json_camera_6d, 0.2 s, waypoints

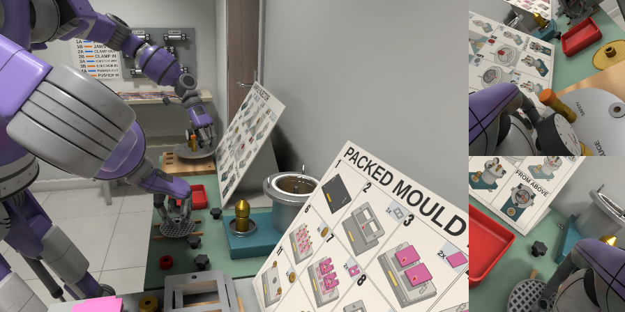R -130 146 711, 4 93 37, 99 -10 14, 8, tips 15 31 124, 16 63 125, 7 45 64, -10 42 56. L -110 -36 1096, 12 92 38, -51 -28 82, 5, tips 16 -33 107, 19 -62 109, 6 -44 63, -13 -55 121. Base. Camera 423, 0 -93 -37
{"right": {"position": [-0.130, 0.146, 0.711], "rotation": [-0.164, -0.358, 0.919, 0.985, -0.100, 0.137], "gripper": 0.008, "thumb": [0.015, 0.031, 0.124], "index": [0.016, 0.063, 0.125], "middle": [0.007, 0.045, 0.064], "ring": [-0.010, 0.042, 0.056]}, "left": {"position": [-0.110, -0.036, 1.096], "rotation": [-0.854, 0.288, -0.433, -0.507, -0.275, 0.817], "gripper": 0.005, "thumb": [0.016, -0.033, 0.107], "index": [0.019, -0.062, 0.109], "middle": [0.006, -0.044, 0.063], "ring": [-0.013, -0.055, 0.121]}, "base": [0.000, 0.000, 0.000]}

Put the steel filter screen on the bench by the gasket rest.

{"right": {"position": [-0.125, 0.120, 0.700], "rotation": [-0.182, -0.357, 0.916, 0.982, -0.107, 0.153], "gripper": 0.013, "thumb": [0.015, 0.027, 0.124], "index": [0.015, 0.066, 0.126], "middle": [0.007, 0.045, 0.064], "ring": [-0.010, 0.042, 0.056]}, "left": {"position": [-0.111, -0.037, 1.095], "rotation": [-0.854, 0.284, -0.435, -0.507, -0.276, 0.816], "gripper": 0.000, "thumb": [0.020, -0.056, 0.091], "index": [0.023, -0.038, 0.091], "middle": [0.006, -0.044, 0.063], "ring": [-0.014, -0.063, 0.124]}, "base": [0.000, 0.000, 0.000]}
